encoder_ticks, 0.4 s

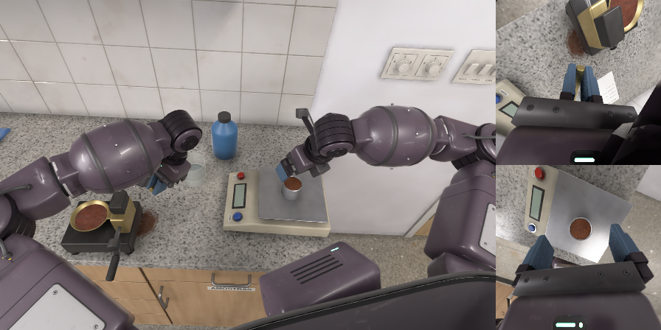R joints 135 74 -69 127 90 -87 69, 649 -110 197, 37 11 -92, 27 -96 -1, 94. L joints 139 75 -84 112 98 -115 18, 677 241 172, -5 45 -89, 74 62 27, 12. Torso joints 63. Camera 214 148 733, 64 -18 -74, -22 -97 5
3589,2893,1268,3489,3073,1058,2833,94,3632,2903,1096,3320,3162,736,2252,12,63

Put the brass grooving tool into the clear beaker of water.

3589,2894,1268,3490,3073,1058,2833,94,3792,2782,869,3201,3068,752,1920,7,63
